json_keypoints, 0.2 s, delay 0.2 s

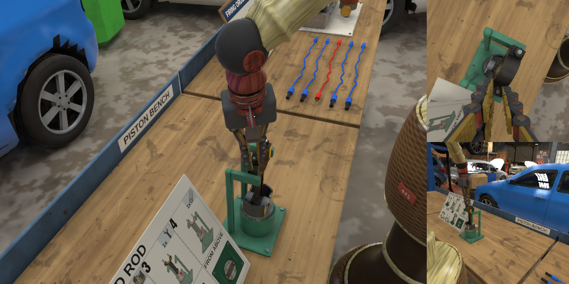R 621 -45 291, -15 -14 -98, -96 24 11, 12. Base. Camera 845 473 814, -20 -73 -65, -95 30 -5
{"arm": {"points": [638.6, -28.2, 408.3, 636.8, -49.1, 289.1, 605.6, -41.3, 292.6]}, "base": [0.0, 0.0, 0.000]}

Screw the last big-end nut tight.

{"arm": {"points": [640.0, -28.7, 407.9, 636.1, -65.4, 291.3, 609.8, -26.2, 289.5]}}
